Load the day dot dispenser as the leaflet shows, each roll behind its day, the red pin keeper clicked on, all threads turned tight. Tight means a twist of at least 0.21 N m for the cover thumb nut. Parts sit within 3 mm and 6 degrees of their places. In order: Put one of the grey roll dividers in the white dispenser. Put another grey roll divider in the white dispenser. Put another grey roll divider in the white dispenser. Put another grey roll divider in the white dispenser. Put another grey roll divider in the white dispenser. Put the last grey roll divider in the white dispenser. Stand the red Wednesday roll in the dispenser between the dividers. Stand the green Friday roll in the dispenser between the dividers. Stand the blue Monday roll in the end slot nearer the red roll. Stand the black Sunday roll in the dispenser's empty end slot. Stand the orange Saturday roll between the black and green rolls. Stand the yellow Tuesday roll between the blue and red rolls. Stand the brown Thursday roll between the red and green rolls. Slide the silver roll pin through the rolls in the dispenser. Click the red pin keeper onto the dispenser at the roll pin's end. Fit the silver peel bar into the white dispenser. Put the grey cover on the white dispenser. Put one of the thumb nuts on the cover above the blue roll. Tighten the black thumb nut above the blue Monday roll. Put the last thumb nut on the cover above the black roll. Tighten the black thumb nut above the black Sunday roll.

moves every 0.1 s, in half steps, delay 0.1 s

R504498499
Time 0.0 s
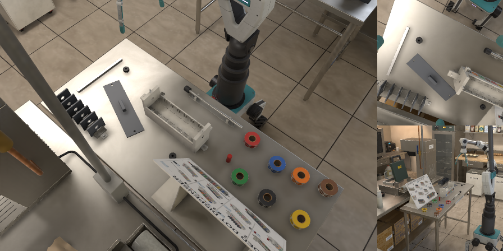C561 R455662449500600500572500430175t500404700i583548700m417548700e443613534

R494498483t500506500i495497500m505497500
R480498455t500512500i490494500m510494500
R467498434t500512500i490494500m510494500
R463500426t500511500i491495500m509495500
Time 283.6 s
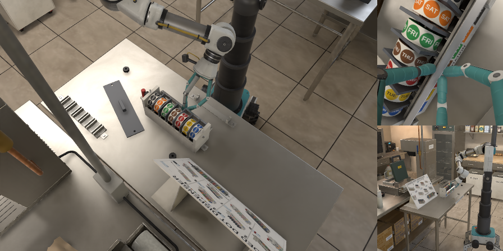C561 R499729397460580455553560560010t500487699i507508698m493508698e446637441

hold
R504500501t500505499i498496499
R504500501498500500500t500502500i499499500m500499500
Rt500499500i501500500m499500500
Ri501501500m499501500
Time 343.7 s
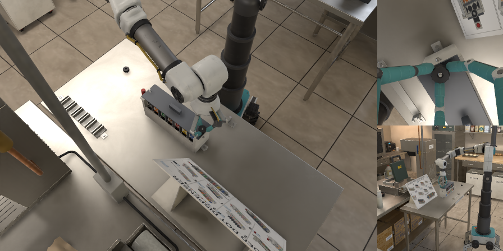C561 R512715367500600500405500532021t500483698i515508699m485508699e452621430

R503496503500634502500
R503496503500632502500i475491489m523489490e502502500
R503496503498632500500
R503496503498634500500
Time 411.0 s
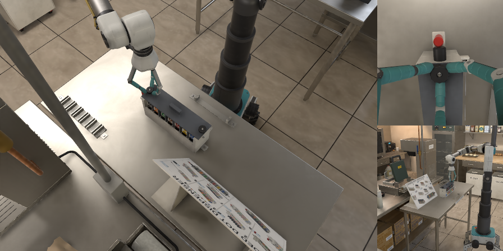C561 R466715407500600500597500523021t500482699i514508699m485509699e419622479

R500494502500506500500
hold
hold
R500496502500518500500
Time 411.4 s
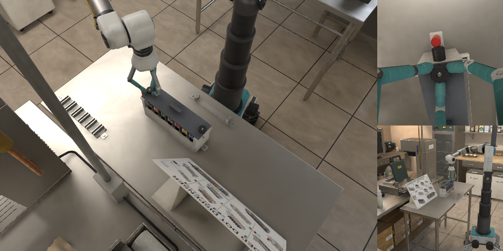C561 R466714407500600500598500519022t500482699i514508699m485509699e418622479

R500496502500532500500
R500496502500530500500
hold
hold
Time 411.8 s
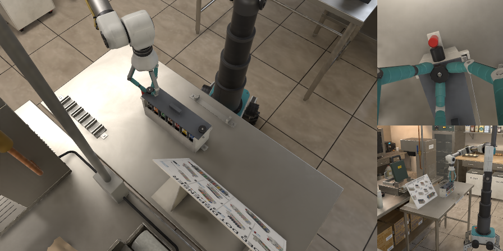C561 R466715407500600500600500505021t500482699i514508699m485509699e419623480

R501496504500502502500
hold
Rt500519494i477482489m522483490
R500496502500504500500
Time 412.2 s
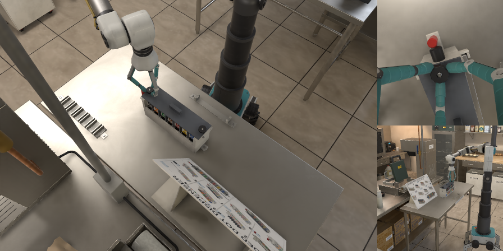C561 R466715407500600500600500503021t500483699i514509699m485509699e419623480

R500496502500518500500
R500496502500532500500
R500496502500528500500
hold
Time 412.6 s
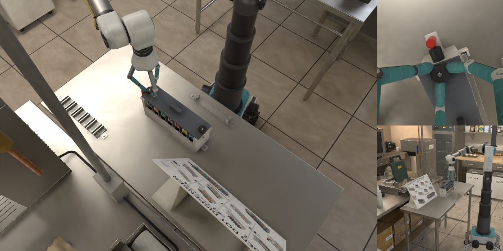C561 R466715407500600500600500492021t500482699i514508699m485509699e419623480

hold
hold
R501494504500518502500
R501494504500534502500
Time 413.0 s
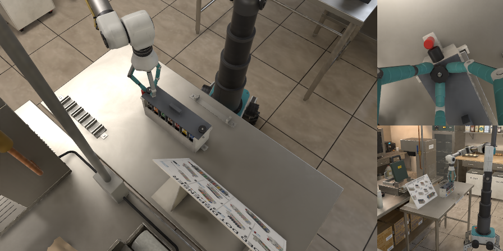C561 R466715407500600500599500487021t500482699i514508699m485509699e419623480

R501496504500532502500
hold
hold
hold
